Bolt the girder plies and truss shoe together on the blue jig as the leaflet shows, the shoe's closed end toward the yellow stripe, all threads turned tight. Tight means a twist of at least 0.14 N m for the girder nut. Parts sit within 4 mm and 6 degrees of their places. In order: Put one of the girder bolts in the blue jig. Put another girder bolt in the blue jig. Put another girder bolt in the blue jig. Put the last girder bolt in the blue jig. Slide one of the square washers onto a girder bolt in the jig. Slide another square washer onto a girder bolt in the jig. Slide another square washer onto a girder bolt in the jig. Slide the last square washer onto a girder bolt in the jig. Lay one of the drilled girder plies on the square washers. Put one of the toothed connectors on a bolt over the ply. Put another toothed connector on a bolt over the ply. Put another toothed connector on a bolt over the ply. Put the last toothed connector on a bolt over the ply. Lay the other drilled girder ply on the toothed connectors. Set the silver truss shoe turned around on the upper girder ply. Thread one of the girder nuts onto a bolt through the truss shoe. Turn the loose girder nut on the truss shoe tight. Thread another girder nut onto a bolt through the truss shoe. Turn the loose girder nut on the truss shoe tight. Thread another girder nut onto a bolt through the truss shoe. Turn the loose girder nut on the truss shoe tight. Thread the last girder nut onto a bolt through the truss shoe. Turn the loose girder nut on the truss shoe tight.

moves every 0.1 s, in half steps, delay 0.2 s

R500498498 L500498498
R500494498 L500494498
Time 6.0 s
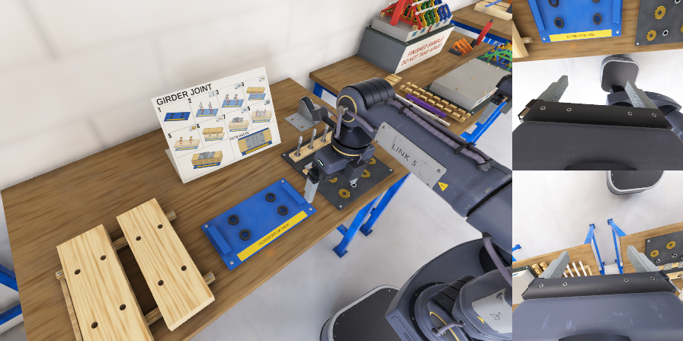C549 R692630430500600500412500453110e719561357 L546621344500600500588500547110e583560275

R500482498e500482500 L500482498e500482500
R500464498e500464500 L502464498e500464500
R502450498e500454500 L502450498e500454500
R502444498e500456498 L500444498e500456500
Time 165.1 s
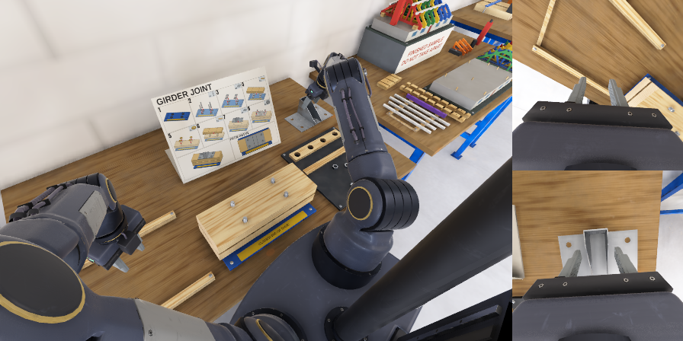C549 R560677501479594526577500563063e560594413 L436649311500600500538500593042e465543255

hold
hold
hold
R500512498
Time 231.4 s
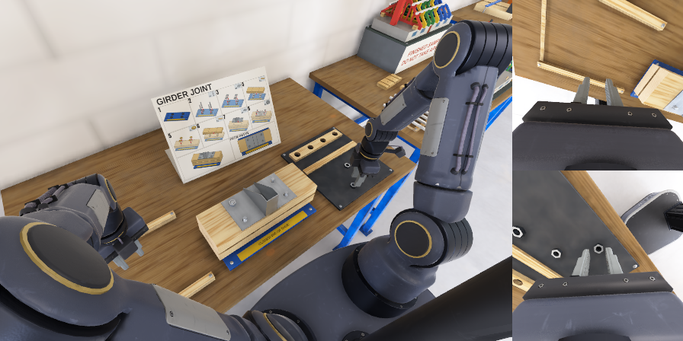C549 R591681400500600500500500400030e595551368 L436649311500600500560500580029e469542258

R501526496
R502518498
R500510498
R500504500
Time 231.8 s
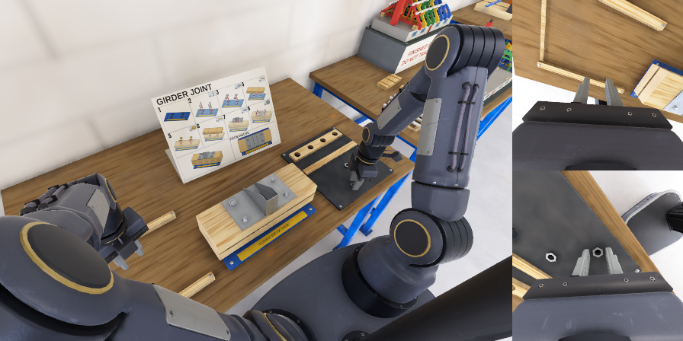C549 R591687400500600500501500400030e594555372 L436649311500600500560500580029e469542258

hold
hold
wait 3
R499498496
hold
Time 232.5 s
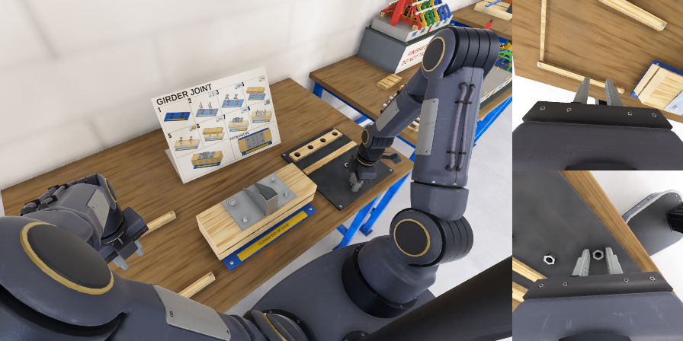C549 R591688400500600500501500400030e594556373 L436649311500600500560500580029e469542258

hold
hold
R500500498500500500470
hold
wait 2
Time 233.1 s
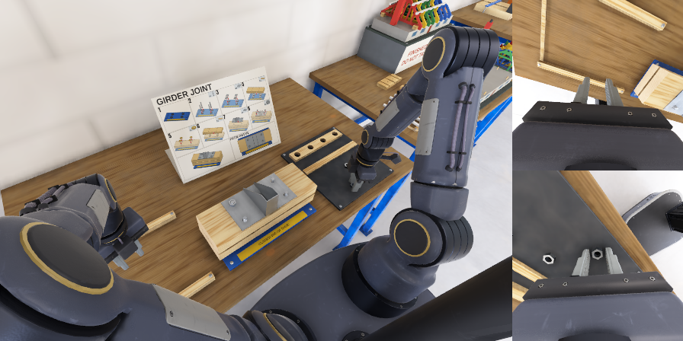C549 R591688400500600500501500400030e593556373 L436649311500600500560500580029e469542258

hold
hold
R502492500500496500500
R500482500500486500500
R498462500500470500500
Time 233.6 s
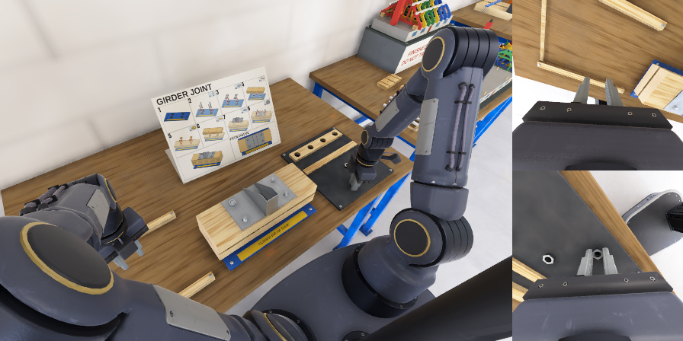C549 R591688400500600500501500400018e593556373 L436649311500600500560500580029e469542258

R494444497500454500500e513464455
R488428498500438500500e519460444
R480426499500428500500e523464443
R470426499500422500500
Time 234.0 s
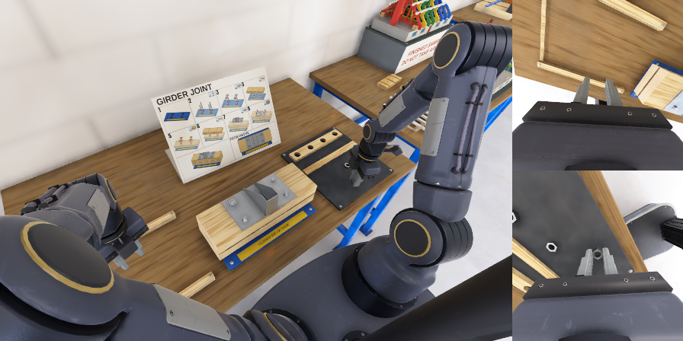C549 R590681400500600500521500402018e596551367 L437649311500600500560500580029e469542258

R462434498500424500500
R456442497500424500500
R446450496500422500500
R438458494500422500500
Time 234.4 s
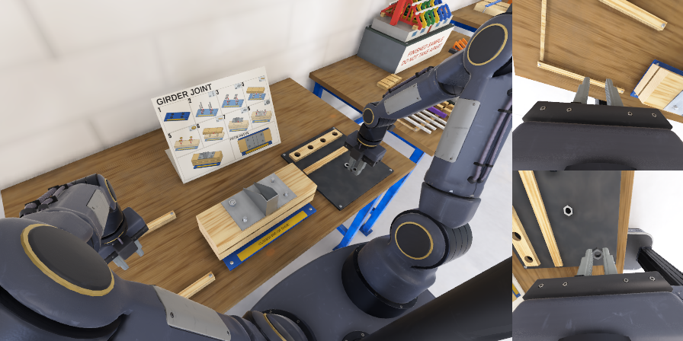C549 R584666400500600500569500427018e600544356 L436649311500600500560500580029e469542258

R430464493500422500500
R423472488500420502500
R418480479500422502500
R415488473500422500500
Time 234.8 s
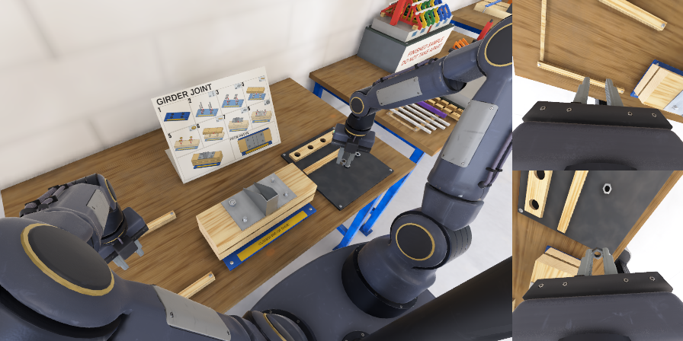C549 R571657399501600500597500476018e601543352 L436649311500600500560500580029e469542258

R413494464500422500500
R412498454500422500500
R416498442500424502500
R419498433500424502500
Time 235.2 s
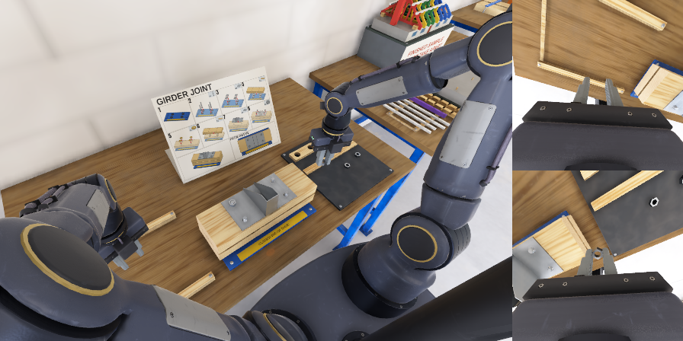C549 R553654393501600500594499533018e597543355 L436649311500600500560500580029e469542258

R422498429500424502500
R434502431500430500500e460502508
R443508436498440500500e462506510
R462514456498458500500e473512518
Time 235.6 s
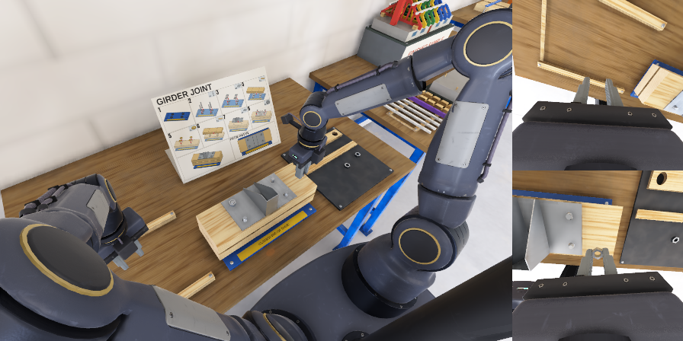C549 R536654381500600501562500578018e591544357 L436649311500600500560500580029e469542258

R481520477500478502500e484514522
R495518491500492502500e491510519
R501510496e494506509
hold
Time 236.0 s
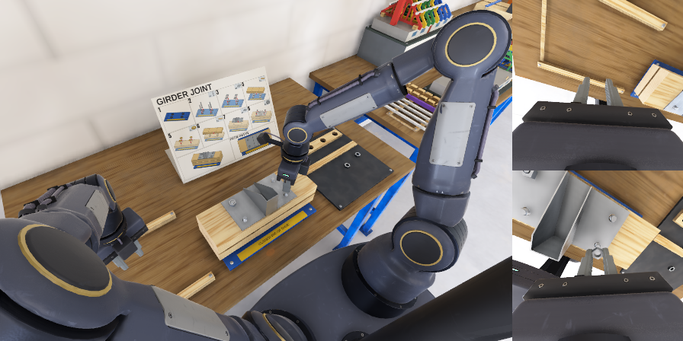C549 R527657371500600500534500594018e585546360 L436649311500600500560500580029e469542258

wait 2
R502500500
hold
R502500502
R502500500
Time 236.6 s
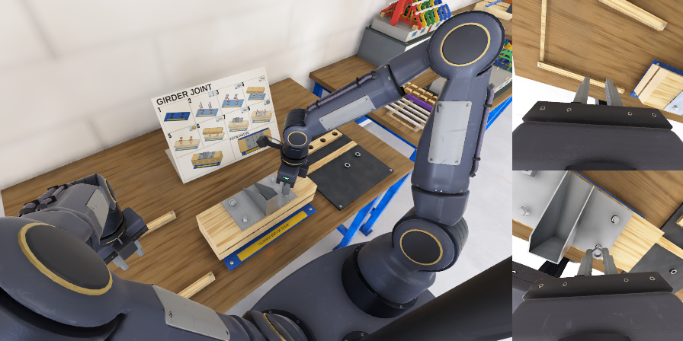C549 R527658371500600500533500594018e584547361 L436649311500600500560500580029e469542258

hold
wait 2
R502510498
R504518499e496512515
R504520501e497514520
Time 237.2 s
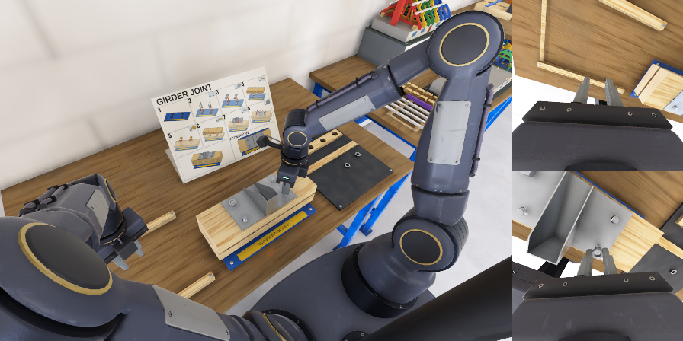C549 R527658371500600500533500594018e584547361 L436649311500600500560500580029e469542258

R502514500500508500500e498510514
R500508498500546500500e492500501
R500500498502588500500
R500498498500610500500
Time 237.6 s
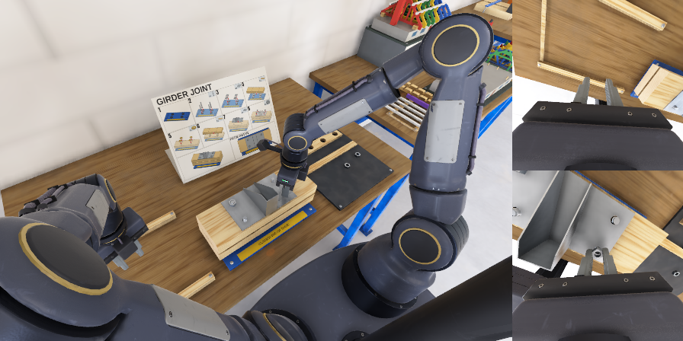C549 R527662371500600500535500594018e583549364 L436649311500600500560500580029e469542258

R500498498500616500500
R500498498500616500500
R500498498500618500500
R502498498500616500500
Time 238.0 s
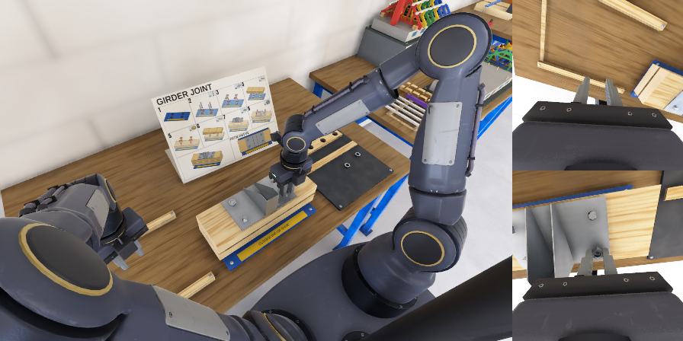C549 R527663371500600500588500548018e580547361 L436649311500600500560500580029e469542258

R502498498500616500500
R502498498500614500500e476488470
R502498498500618500500
R502498498500614500500
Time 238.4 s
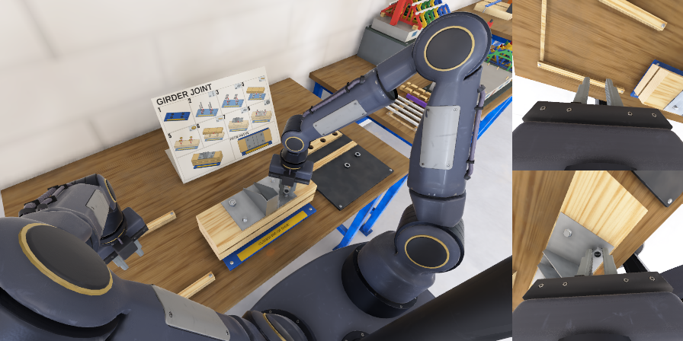C549 R527663371500600500594500467018e576545356 L436649311500600500560500580029e469542258

R502498498500616500500
R502498498498614500500
R502498498498614500500
R503498496500614500500
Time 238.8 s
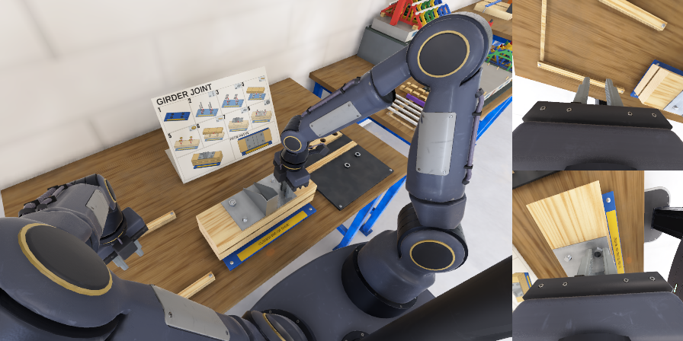C549 R527663371500600501537501407018e571543349 L436649311500600500560500580029e469542258

R503498496500616500500e467496464
R503498496498616500500
R502498498498612500500
R502498498498616500500
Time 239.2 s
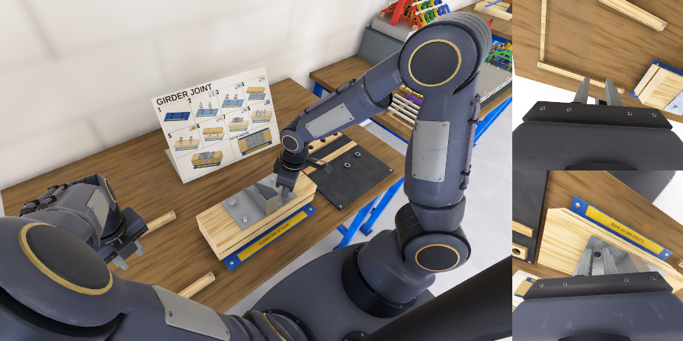C549 R527663371500600501456501410018e566542343 L436649311500600500560500580029e469542258

R503498496498616500500
R503498496500616500500
R503498496500616500500
R503498496500616500500e458512457
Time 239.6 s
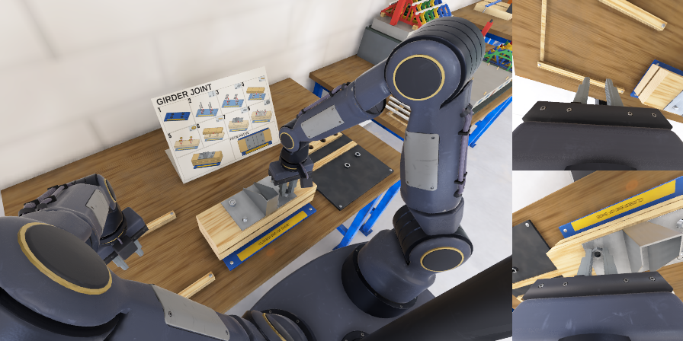C549 R527663371500600500404500472018e559542336 L436649311500600500560500580029e469541258

R502498498498616502500
R500498498498616502500
R501498496500614500500
R501498496500616500500
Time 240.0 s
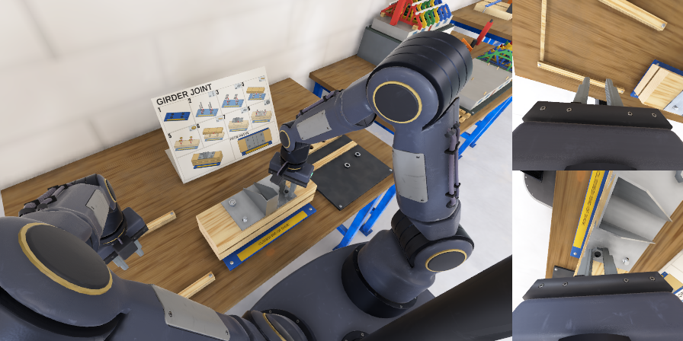C549 R527663371500600500415500553018e551544327 L436649311500600500560500580029e469542258

R502498498500606500500
R502498498498566500500
R502498498498526500500
R502498498500504500500
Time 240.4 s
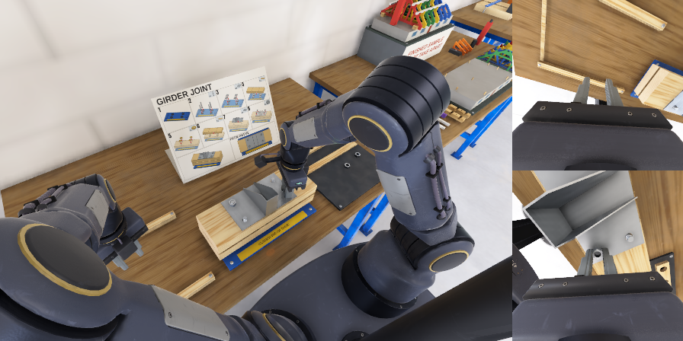C549 R527663371500600501480499598018e543548319 L436649311500600500560500580029e469542258

hold
hold
R502498498498500502510
R502498498498500502508
